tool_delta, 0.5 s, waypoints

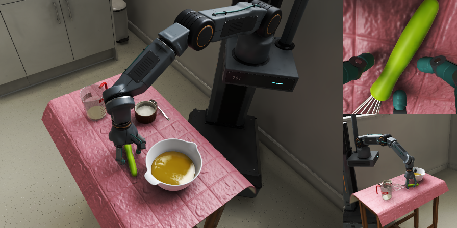R -126 807 581, 1 100 -3, -96 0 -29, 55, tips 0 -43 147, 28 16 147, -28 16 147. Camera 829, 3 72 70, 100 -4 0

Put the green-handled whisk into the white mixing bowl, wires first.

R500500500500500500483t500527500i500500500m500500500
